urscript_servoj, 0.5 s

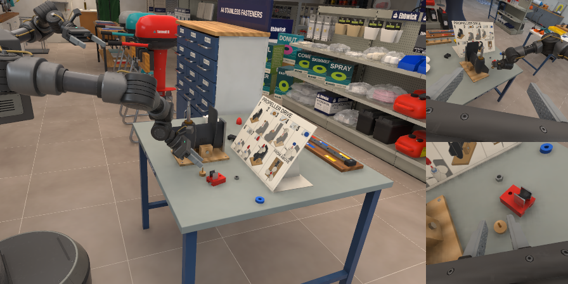R joints 85 40 -119 87 -51 -50 -8, 654 -445 63, 59 -45 -67, -61 -79 0, 34. L joints 96 46 -58 140 -53 -10 -50, 443 57 469, 41 -84 -36, -89 -46 6, 110. Torso joints 689. Base. Camera -63 -1344 676, 60 69 -41, 77 -64 6
servoj([1.4897, 0.7023, -2.0817, 1.5173, -0.8978, -0.8659, -0.1470]) # right
rq_move(177) # right
servoj([1.6679, 0.8000, -1.0173, 2.4412, -0.9240, -0.1788, -0.8641]) # left
rq_move(0) # left
set_torso([0.689])
set_base([0.000, 0.000, 0.0000])

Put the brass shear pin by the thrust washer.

servoj([1.4799, 0.6883, -2.1145, 1.4698, -0.8340, -0.8440, -0.1806]) # right
servoj([1.6667, 0.8004, -1.0172, 2.4407, -0.9233, -0.1786, -0.8654]) # left
